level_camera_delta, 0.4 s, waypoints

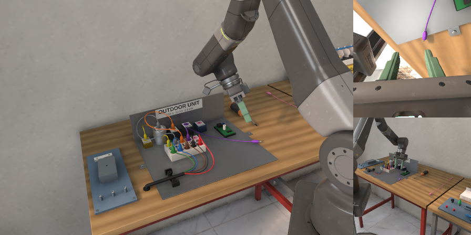R 202 445 819, 36 86 -36, 15 33 93, 45. Base. Camera 1333, -4 46 89, 100 10 0

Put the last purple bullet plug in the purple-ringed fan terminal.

R524540498528501455500 B500500500
